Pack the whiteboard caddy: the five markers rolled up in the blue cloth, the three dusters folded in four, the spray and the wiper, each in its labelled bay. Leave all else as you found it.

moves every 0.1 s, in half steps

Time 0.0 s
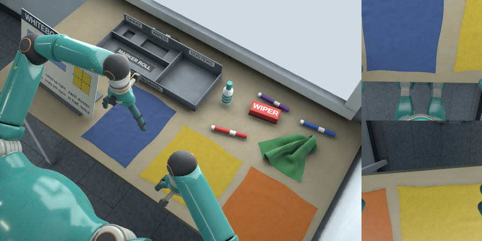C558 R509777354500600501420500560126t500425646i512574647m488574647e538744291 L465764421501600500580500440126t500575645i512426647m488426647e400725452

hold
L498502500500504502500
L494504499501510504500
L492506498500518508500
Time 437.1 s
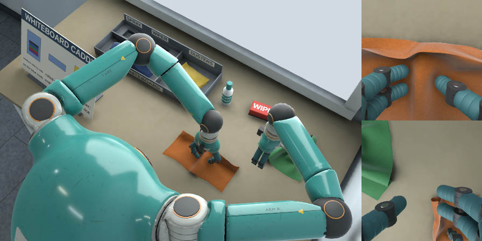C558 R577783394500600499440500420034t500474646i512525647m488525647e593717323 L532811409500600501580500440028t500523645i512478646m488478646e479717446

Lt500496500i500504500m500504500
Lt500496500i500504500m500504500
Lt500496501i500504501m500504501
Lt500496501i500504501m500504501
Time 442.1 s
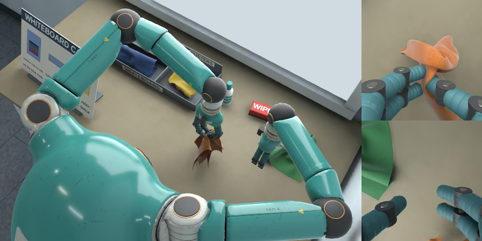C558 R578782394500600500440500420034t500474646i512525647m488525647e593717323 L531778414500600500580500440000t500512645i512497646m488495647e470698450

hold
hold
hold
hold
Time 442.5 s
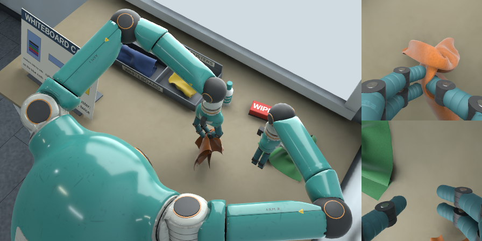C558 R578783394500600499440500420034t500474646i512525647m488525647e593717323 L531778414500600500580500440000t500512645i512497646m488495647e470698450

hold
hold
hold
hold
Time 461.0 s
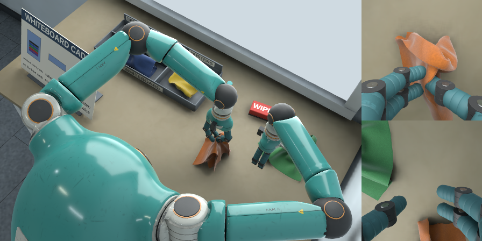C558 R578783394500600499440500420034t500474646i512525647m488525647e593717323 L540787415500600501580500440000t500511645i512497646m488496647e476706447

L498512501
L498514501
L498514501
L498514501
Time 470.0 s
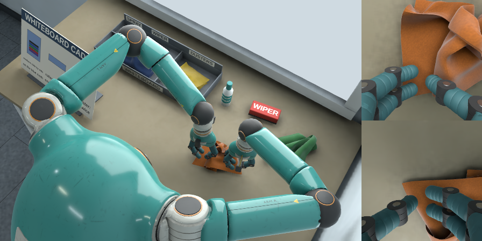C558 R559805397497600502403497524008t500487646i512512647m488512646e593728332 L531808410510599492586488451008t500513646i512488647m488488647e472716453

R500522500500500500500 L500514500
R500520500 L500512500
R500520500 L500512500
R500516500 L500510500
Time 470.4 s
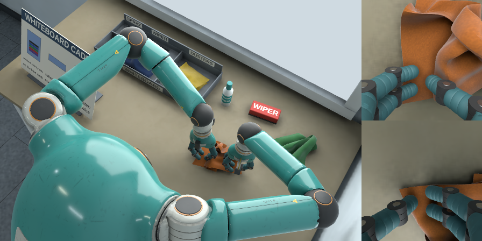C558 R559810397497600502403497524008t500487646i512512647m488512646e593731333 L531810410510599492586488451007t500513646i512489646m488489647e472718453

R500512500 L500508500
R500510500 L500508500m500499500
L500508500
Li500498501
Lm500498501
Li500497502
Li500496502
R501506496500502500500m500500501 L497508503m500497501
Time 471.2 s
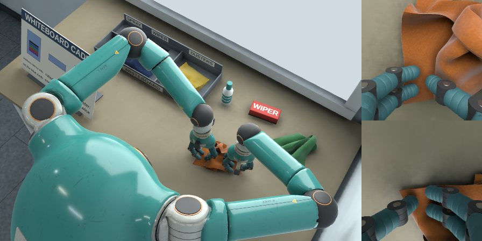C558 R559810397497600502403497524008t500487645i512512647m488512646e593732333 L531811410510599493586488451006t500513646i512490646m488489646e473718453

R499506496500504500500 L492506506500502500500
R498506493498506501500 L487506511i500495503m500497502
R495506488498508501500 L484506515m500496502
R495506488500510502500t500498501 L482506516500502502500i500494503
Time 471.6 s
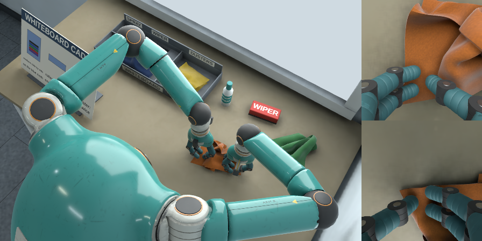C558 R559810396497600502404497528007t500488645i512512647m488511647e593732332 L529811411510599493586487450006t500513646i512491646m488490646e471717455

R495506488500512500500 L479506518i500493503m500495502
R495506488498512500500m500502501 L479506518500502500500i500492503
R493506488498512501500 L479506518500504500500m500495502
R493506488498512501500 L479506518502504500500i500492503e485492511
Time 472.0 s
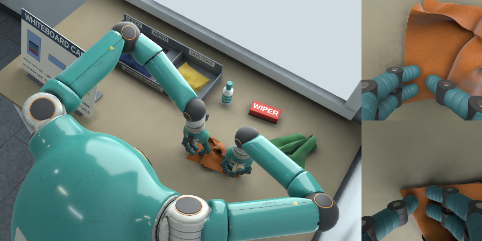C558 R557810394498600503407497537007t500487645i512512647m488511647e593732331 L525810415510599492585487448007t500513646i512490646m488489646e467717457

R493506488498512501500t500498501 L479506518502504500500i500492503m500495502e485494511
R493506488498512501500m500502500 L479506519500504502500i500492503e483498512
R492506490500514500500m500503500 L479508519500504502500
R492506490500514500500 L479508519500504500500i500492503
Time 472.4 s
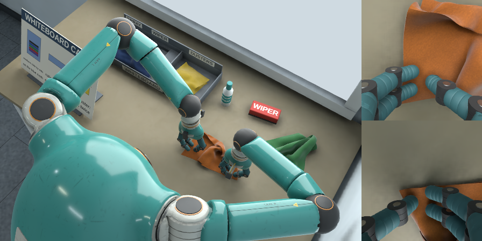C558 R556810392498600503411497545008t500487645i512512647m488512646e593732330 L521810418510599493583488446007t500513646i512489647m488488647e463715460

R493506488498512501500 L476508521500504500500
R493506486498512501500t500497501 L476508521500504502500i500492502
R493506488498512501500 L477508519500504502500
R493506488498512501500m500500501 L475508519500504502500i500492502
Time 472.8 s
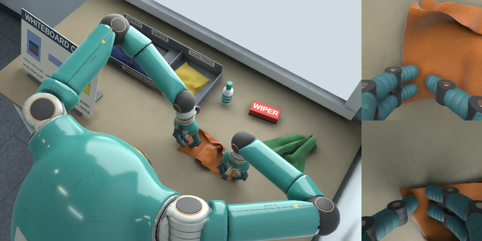C558 R554810390498600502416497553009t500487645i512512647m488513646e593732329 L517810422510599493581487443008t500513646i512488647m488488647e459714463

R491506487500512502500 L474508520502504500500
R493506488500510500500 L479508518502504500500
R496506491498508500500 L485508513
R497506495498504501500
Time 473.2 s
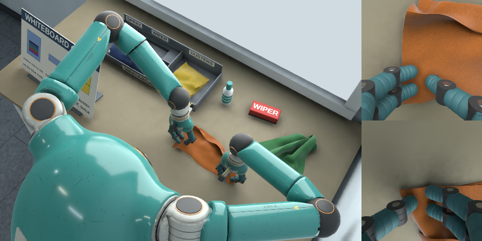C558 R553810388498600502420497560009t500487645i512512647m488512647e593732328 L513810425510599493580488441008t500513646i512487647m488488647e455714465

hold
L497508503
Lm500495502
R499504498
R496498501t500499502 Li500494503
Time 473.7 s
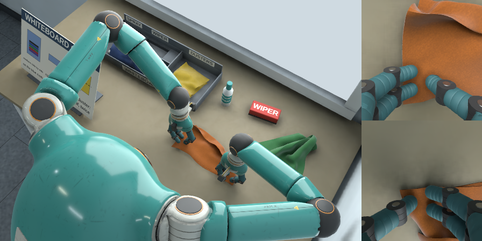C558 R553810388497600502420497560009t500486646i512512647m488512647e593732328 L513810426510599493580488441008t500513646i512487647m488488647e454714465

R493490504498500500500
R490484508499500498500m500500499
R490482508t500501499m500499499 Li500494502
R495490505 Lm500495501
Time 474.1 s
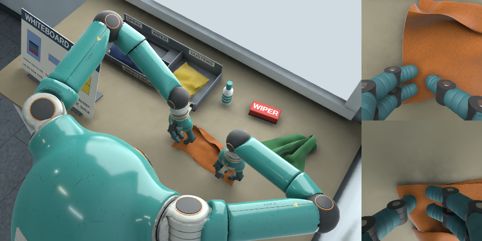C558 R551807389498600501420498560009t500486647i512512647m488512646e593732330 L513810426510599493580488441008t500513646i512488647m488488647e454713465

L498508501i500494502
R500500502t500501499
Li500495502
hold
hold
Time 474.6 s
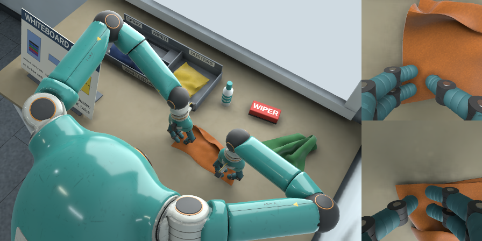C558 R550807389498600501420498560008t500487645i512512647m488512646e593732331 L513810426510599493580488441009t500513646i512487647m488487646e454713465

R495500505t500491500i500508500m500508500e497496514 Lm500497502
R489500510t500483500i500517500m500517500
R484500517499500498500t500476500i500524500m500524500
R481502518t500476500i500525500m500525500
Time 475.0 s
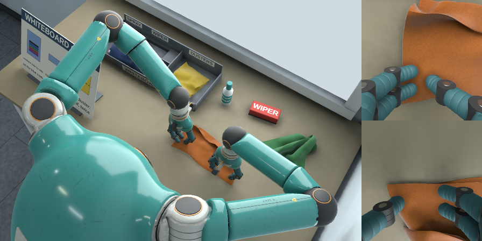C558 R548807392499600501420499560046t500468646i512530647m488530647e592732334 L513810426510599493580488441009t500513646i512487647m488487647e454713465

R479502519
R481500520
R486500517 Lm500497501
R488500516 Li500496502
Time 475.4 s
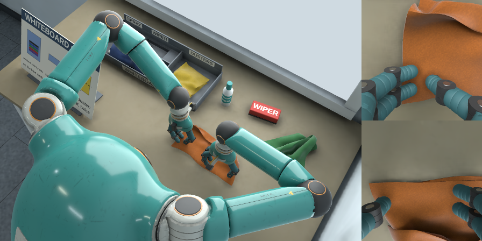C558 R544807396499600500420499560070t500456646i512543647m488543646e591734340 L513810426510599493580488441008t500513646i512488647m488488647e454713465

R490500514t500499500
R493500513498500500500
R498502510
R498504508
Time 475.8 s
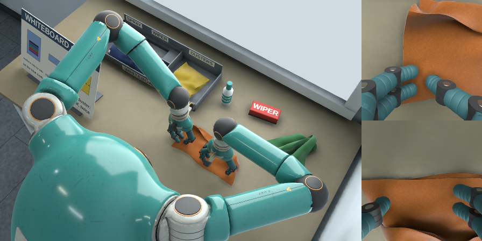C558 R543807398500600499420500560071t500455646i512543647m488543646e590735344 L513810426510599493580488441008t500513646i512488647m488488647e454713465

R500508508
R504512509
R506512508
R506510508 Lm500498502
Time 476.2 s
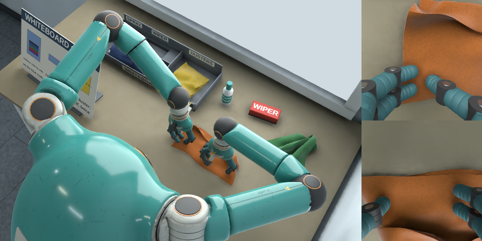C558 R543809400500600499420500560071t500455646i512543647m488543646e590736345 L513810426510599493580488441008t500513646i512488647m488488647e454713465

R506506510
R507502512
R509500515 Lm500497501
R511500515
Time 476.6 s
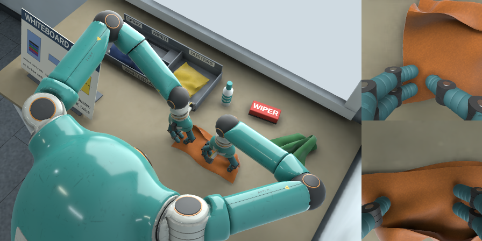C558 R545810403500600499420500560071t500455646i512543647m488543646e589736346 L513810426510599493580488441008t500513646i512488647m488488647e454713465

R513500515
R512500517
R514500520 Li500495501
R516500520
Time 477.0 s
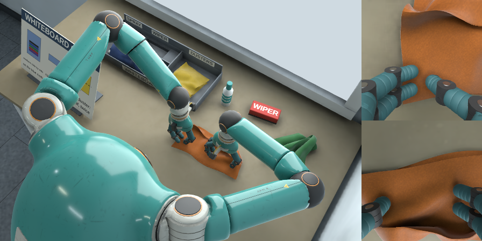C558 R548810406500600500420500560071t500455646i512543647m488543646e589736347 L513810426510599493580488441008t500513646i512488647m488488647e454713465

R516502520
R514502520
R514500520 Li500496502
R516500520500500498500
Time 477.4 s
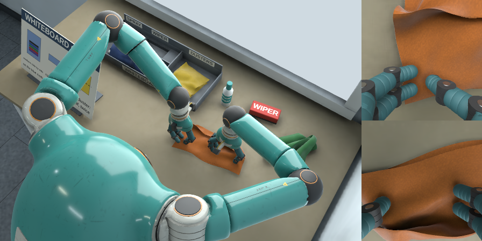C558 R551810411500600500420500560071t500455646i512543647m488543646e588737349 L513810426510599493580488441008t500513646i512487646m488488647e454713465

R516500518
R514500518
R514500520
R514502520 Li500497502
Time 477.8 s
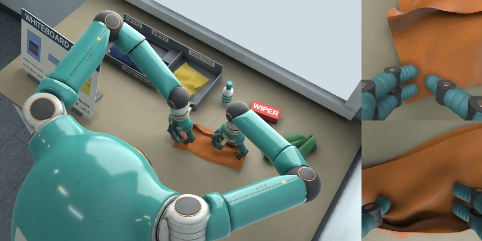C558 R554810415500600500420500560071t500455646i512543647m488543646e587737351 L513810426510599493580488441008t500513646i512488647m488488647e454713465

R516502520e497494512
R516500520
R514500520
R514500518
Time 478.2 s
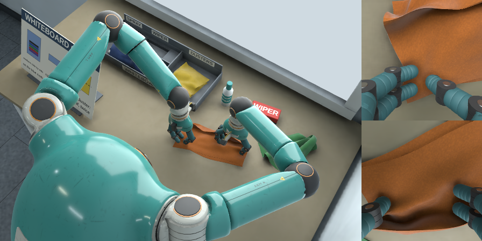C558 R557810419500600500420500560071t500455646i512543647m488543646e587736354 L513810426510599493580488441008t500513646i512488647m488488647e454713465

R513500515
R509498513
R508494508
R508490508
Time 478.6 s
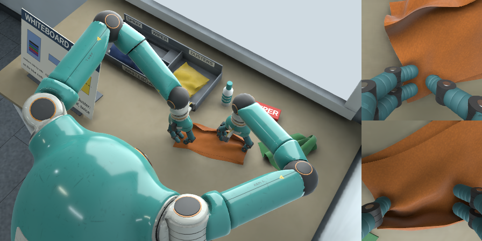C558 R560809421500600500420500560071t500455646i512543647m488544646e586736355 L513810426510599494580488441008t500513646i512488647m488488647e454713465

R506482508 Lm500496501
R502478507
R503480505
R502484500
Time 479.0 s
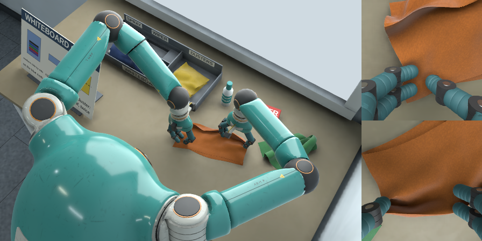C558 R560805423500600500420500560071t500455646i512543647m488544646e586734355 L513810426510599494580488441008t500513646i512488647m488488646e454713465

R502492500
Li500497501
hold
hold
R499496498500492500500t500508500i500492500m500491500 L500502500t500503500i500493501m500493502
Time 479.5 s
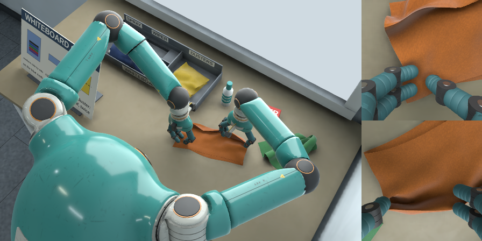C558 R560804423500600500420500560071t500455646i512543647m488544646e586733355 L513810426510599494580488441008t500513646i512488646m488488646e454714465

R497492495500484500500t500512500i500488500m500488500 L500494500498496501500
R498486491500476500500t500512500i500488500m500488500 L500486500500492502500i500493501m500493501
R497482489500470500500t500512500i500488500m500488500 L502480500500490502500i500497500m500496500
R497480489500466502500t500512500i500488500m500488500 L502480500500488502500i500502500m500502499
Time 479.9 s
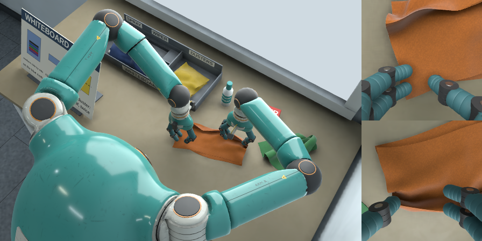C558 R560801421500600500411500545045t500468646i512531647m488531647e587732354 L513808426509599493583489445018t500516646i512481647m488481648e454712465

R499484489500466502500t500512500i500487500m500488500 L502486500501484502500i500504499m500504499e506484493
R499490489500466500500t500512500i500488500m500488500 L504492499501476502500e508488494
R497494489500466500500t500507498i500495499m500495499 L504494499500468502500e508492494
R496498491498468500500t500503500i500497500m500498500 L502496499499466504500
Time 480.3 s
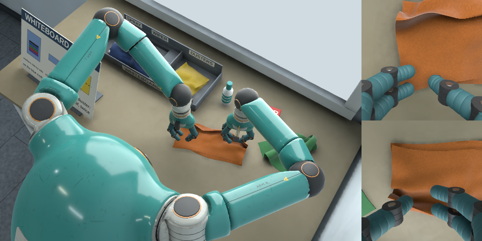C558 R559798418500600500402500521018t500482645i512517647m488518646e588730352 L513805426508600495591490461014t500516646i512485647m488484647e455710464

R498498493500468500500t500505498i500495498m500496499 L502494499500466502500
R498502491500466500500t500513495i500489496m500490497 L502498499500464502500
R500502492500466500500t500501500i500499500m500499500 L504496501500464502500
R498502491500466500500t500505499i500496499m500496499 L504496501501464502500
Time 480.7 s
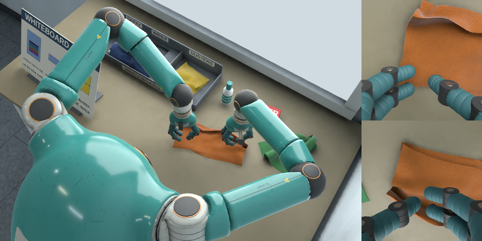C558 R559798417500600500400500495004t500491642i512511644m488512645e588730350 L514804426508600497599492487014t500516646i512485646m488484647e456709463

R498502491500466500500t500493503i500504502m500503502 L504498499501464504500
R498500493500468500500 L504498499499464504500
R498500493500468500500e503492497 L504498499500464502500e508492494
R498502493500466500500i500502501 L504498501500464502500
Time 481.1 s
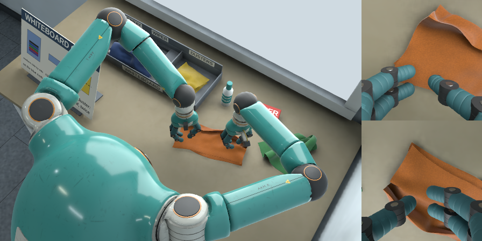C558 R558798415500600501405501470012t500485645i512514646m488514646e589729349 L515804426506600499599494514014t500516646i512485646m488484647e458708462

R498502491500466500500 L504498499500464502500
R499502494500466500500 L506496499501464502500
R499502494500466500500 L504498499501466502500
R498502493500468500500 L504500501500466502500
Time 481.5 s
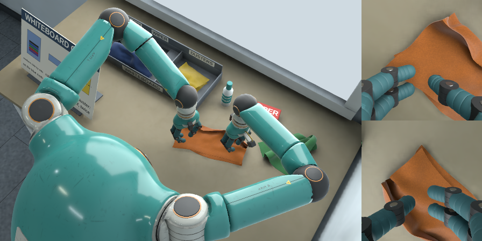C558 R558799413501600501416501446014t500484645i512515647m488514647e589729348 L516803426505600501591495540014t500516646i512485646m488484647e460707460

R497502495500468500500 L506500501500464502500
R499502496500466500500 L506498499500464502500
R501502496500466500500 L506498499500464502500e510496492
R500504498500466498500 L506500499500464502500
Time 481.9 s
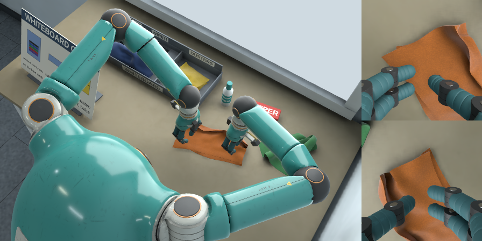C558 R558799412500600501432501427014t500484645i512515647m488514647e590729347 L517803426503600501577497564014t500516646i512485646m488484647e461707459

R500504498500466498500 L506500499499464504500
R498506500500468500500 L506500501501466504500
R500510502500472500500 L506500501501466502500
R500518502500474500500 L508504500500464500500
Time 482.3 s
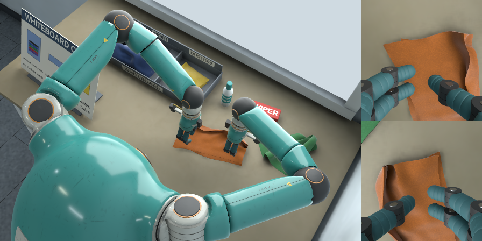C558 R557801412501600502452502412014t500484645i512515647m488514647e589730347 L519803426501600502557498582014t500516646i512485646m488484647e463707458

R499526504500474500500e496508507 L510510500500464500500
R499528504500476500500e496508507 L510516500502464500500
R499526504502478500500e500506502 L510520502502466500500
R500524502502486500500e500510502 L504522501500480500500
